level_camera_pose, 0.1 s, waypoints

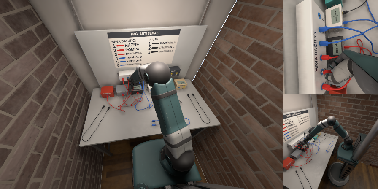R -128 610 700, -65 25 71, 42 90 7, 1, tips 15 35 124, 16 58 126, 7 44 64. Base. Head -7 50. Camera 811, 0 77 64, 100 0 0
R468653425435525571542590507001t500500500i500500500m500500500 B500500500 E500500

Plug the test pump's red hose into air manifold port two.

R467651427434525571542590507000t505538480i508460476m500501499 E499503
